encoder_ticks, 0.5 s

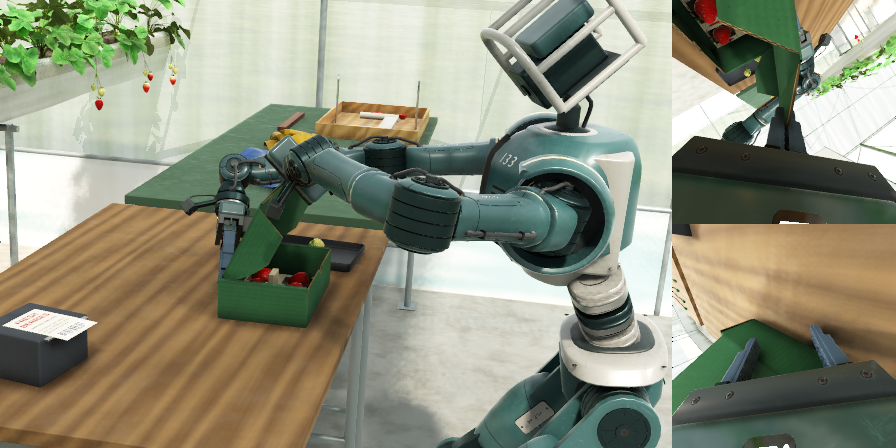R joints 84 0 -91 19 -51 79 -5, 622 5 45, -11 64 -76, 28 -72 -64, 72. L joints 107 57 -100 112 -54 25 -76, 495 67 251, 37 -85 -38, 72 1 69, 2. Torso joints 315. Base. Camera 150 1633 643, 15 -95 -28, -98 -18 5
3000,2047,1018,2268,1468,2949,1987,72,3271,2693,908,3326,1435,2336,1183,2,315,0,0,2048

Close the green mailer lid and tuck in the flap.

3000,2047,1018,2267,1468,2949,1987,72,3369,2709,658,3446,1205,1975,1092,3,315,0,0,2048
